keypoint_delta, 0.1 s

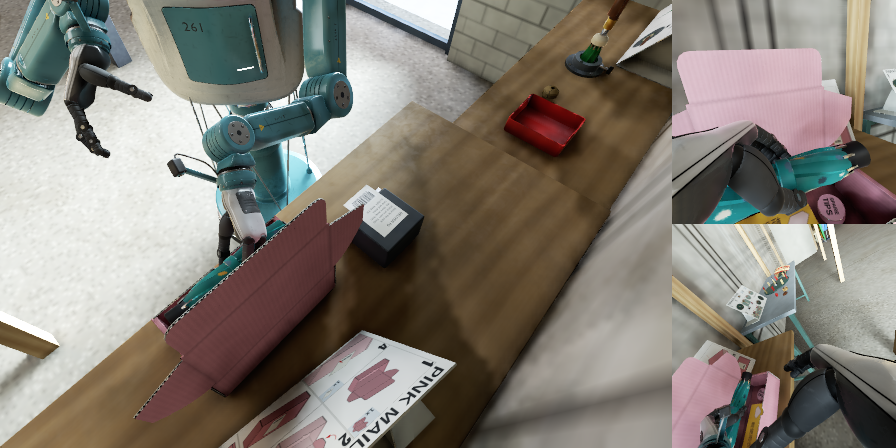R -356 441 477, 75 36 -55, -66 42 -62, 96, tips 15 -12 123, 21 106 124, 4 106 125. L -175 584 275, -29 76 -58, -72 23 66, 39, tips 15 -16 125, 21 -71 126, 4 -70 125. Base. Camera 1516, -1 85 53, 100 1 0

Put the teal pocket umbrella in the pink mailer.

R500500500 L500500500511497492490504511t502473494i499517496m501510497 B500500500
